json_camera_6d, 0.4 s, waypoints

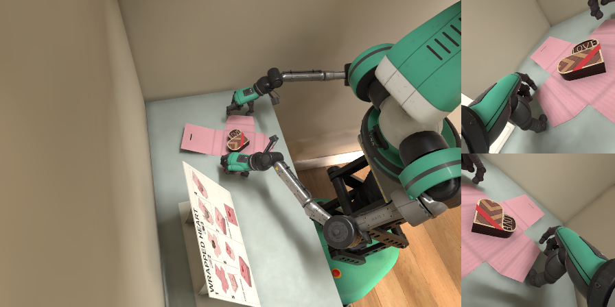R 32 -162 1620, -23 60 77, -95 3 -30, 43, tips 12 6 117, 15 85 118, 6 44 74, -10 40 66, -21 39 59. L 10 62 1480, -20 50 84, 91 41 -2, 40, tips 12 -9 117, 15 -85 118, 6 -44 75, -10 -40 66, -21 -39 59. Base. Camera 1263, 0 -57 -82
{"right": {"position": [0.032, -0.162, 1.620], "rotation": [0.201, 0.799, -0.567, -0.953, 0.027, -0.301], "gripper": 0.043, "thumb": [0.012, 0.006, 0.117], "index": [0.015, 0.085, 0.118], "middle": [0.006, 0.044, 0.074], "ring": [-0.010, 0.040, 0.066], "little": [-0.021, 0.039, 0.059]}, "left": {"position": [0.010, 0.062, 1.480], "rotation": [0.355, -0.765, 0.538, 0.912, 0.409, -0.021], "gripper": 0.040, "thumb": [0.012, -0.009, 0.117], "index": [0.015, -0.085, 0.118], "middle": [0.006, -0.044, 0.075], "ring": [-0.010, -0.040, 0.066], "little": [-0.021, -0.039, 0.059]}, "base": [0.000, 0.000, 0.000]}

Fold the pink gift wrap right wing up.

{"right": {"position": [0.031, -0.162, 1.604], "rotation": [0.198, 0.796, -0.572, -0.954, 0.023, -0.298], "gripper": 0.041, "thumb": [0.020, 0.009, 0.116], "index": [0.016, 0.085, 0.118], "middle": [0.006, 0.044, 0.074], "ring": [-0.010, 0.040, 0.066], "little": [-0.022, 0.039, 0.058]}, "left": {"position": [0.011, 0.065, 1.487], "rotation": [0.349, -0.770, 0.533, 0.914, 0.406, -0.012], "gripper": 0.044, "thumb": [0.022, -0.005, 0.118], "index": [0.015, -0.086, 0.118], "middle": [0.006, -0.044, 0.074], "ring": [-0.011, -0.040, 0.066], "little": [-0.021, -0.039, 0.060]}, "base": [0.000, 0.000, 0.000]}
